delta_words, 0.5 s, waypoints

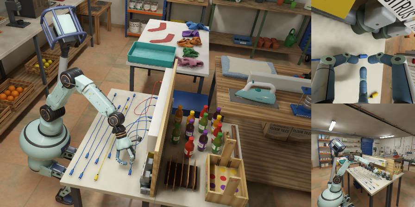R -53 1117 930, 34 77 -54, -52 -32 -79, 25, tips 0 -20 133, 18 10 133, -18 10 132. Base. Camera 1165, 5 60 80, 100 -8 0

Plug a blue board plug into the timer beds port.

R right 12 down 38 near 15 cw 2 close 1t500500500i500500500m500500500 B500500500
